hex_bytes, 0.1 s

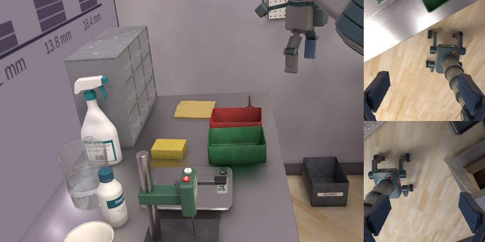R 645 329 1326, 0 100 0, 61 0 79, 96. L 239 276 782, 0 100 0, 61 0 79, 96. Base. Camera 574, -4 44 89, 99 10 0

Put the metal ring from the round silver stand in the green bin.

8027FE7FB8018008010007FF8007FF7FF7FF800000800800800
